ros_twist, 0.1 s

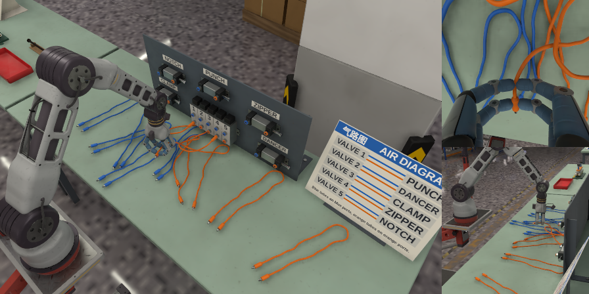R 796 55 57, -9 -3 -100, 34 -94 0, 0, tips 18 -8 129, 18 8 129, -18 11 131, -18 -12 131. Base. Camera 278 -740 1089, 50 45 -74, 65 -76 -2

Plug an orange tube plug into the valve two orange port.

twist: {linear: {x: 0.028, y: -0.016, z: 0.064}, angular: {x: 0.01, y: 0.06, z: 1.98}}
gripper: {position: 0.000}
thumb: {thumb_x: 0.000, thumb_y: 0.000, thumb_z: 0.000}
index: {index_x: 0.000, index_y: 0.000, index_z: 0.000}
middle: {middle_x: 0.000, middle_y: 0.000, middle_z: 0.000}
ring: {ring_x: 0.000, ring_y: 0.000, ring_z: 0.000}
cmd_vel: {linear: {x: 0.000, y: 0.000}, angular: {z: 0.00}}
